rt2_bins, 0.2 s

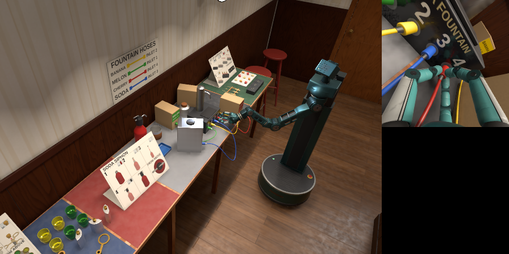R 454 -599 913, 12 -93 -36, -90 -25 36, 10, tips 0 -16 151, 7 4 147, -14 8 151. Base. Camera 2064 228 2286, -63 -44 -64, -60 80 4

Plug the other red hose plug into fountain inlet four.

0 127 125 127 130 104 128 206 128 128 128 128 128 128 128 128 128 128 128 128
